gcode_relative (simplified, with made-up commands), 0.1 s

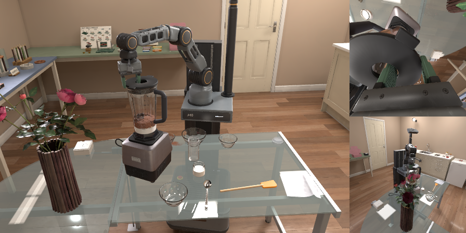R 497 -279 499, 0 -1 -100, 51 -86 1, 54. Base. Camera 1635 140 927, -88 -17 -45, -18 98 -3

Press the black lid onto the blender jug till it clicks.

G91 G1 X0.0 Y0.0 Z0.0 A0.0 B0.0 C0.0 S44.3
